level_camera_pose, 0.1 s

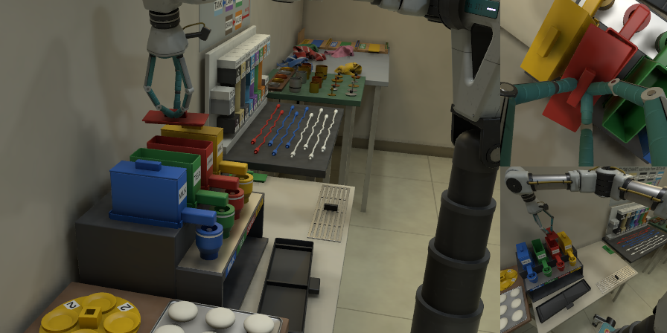R -154 363 1208, 5 97 24, -15 24 -96, 8, tips 0 -15 199, 5 7 197, -4 7 198. Base. Camera 742, 1 37 93, 100 -3 0
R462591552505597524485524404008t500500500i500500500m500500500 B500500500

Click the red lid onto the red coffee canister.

R461599552505597524478525406000t500517494i485488492m514487492
